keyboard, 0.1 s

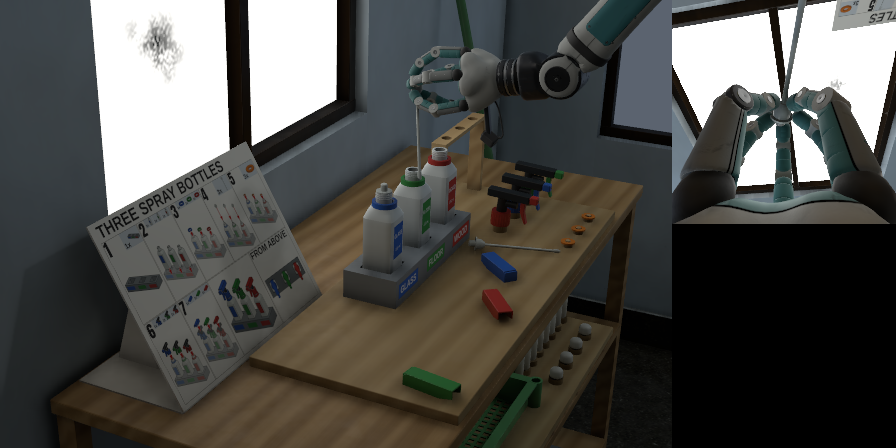R 142 514 1780, -87 21 45, -38 -86 -34, 22, tips 0 -21 146, 17 -6 145, 12 12 145, -12 15 146, -16 -5 145. Base. Camera 882, 0 40 92, 100 -1 0

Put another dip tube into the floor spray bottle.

> d1 w8 i3 e1 j1 x20
